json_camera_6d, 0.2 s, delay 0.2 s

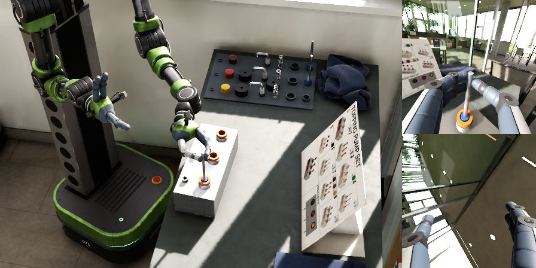R -235 -84 1553, 41 -9 -91, -44 -89 -11, 126, tips 0 -75 146, 12 74 147, -12 74 147. L 4 68 1784, 47 69 -56, -88 35 -31, 4, tips 0 12 144, 12 -9 146, -12 -9 146. Base. Camera 1551, -3 -70 -71
{"right": {"position": [-0.235, -0.084, 1.553], "rotation": [0.799, -0.443, 0.407, -0.438, -0.892, -0.113], "gripper": 0.126, "thumb": [0.000, -0.075, 0.146], "index": [0.012, 0.074, 0.147], "middle": [-0.012, 0.074, 0.147]}, "left": {"position": [0.004, 0.068, 1.784], "rotation": [0.019, -0.637, -0.771, -0.882, 0.352, -0.313], "gripper": 0.004, "thumb": [0.000, 0.012, 0.144], "index": [0.012, -0.009, 0.146], "middle": [-0.012, -0.009, 0.146]}, "base": [0.000, 0.000, 0.000]}

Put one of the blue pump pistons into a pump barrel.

{"right": {"position": [-0.233, -0.082, 1.552], "rotation": [0.799, -0.443, 0.407, -0.437, -0.892, -0.114], "gripper": 0.126, "thumb": [0.000, -0.075, 0.146], "index": [0.012, 0.074, 0.147], "middle": [-0.012, 0.074, 0.147]}, "left": {"position": [0.006, 0.103, 1.820], "rotation": [0.027, -0.626, -0.779, -0.882, 0.352, -0.313], "gripper": 0.000, "thumb": [0.000, -0.007, 0.136], "index": [0.012, 0.008, 0.138], "middle": [-0.012, 0.007, 0.138]}, "base": [0.000, 0.000, 0.000]}
